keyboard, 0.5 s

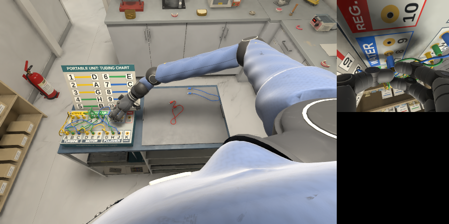R -326 806 477, -72 66 -21, 3 -27 -96, 0, tips 0 -10 158, 15 12 161, -15 5 160. Base. Head -25 58. Camera 904, 0 85 52, 100 0 0

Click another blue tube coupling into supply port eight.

> d3 f8 w1
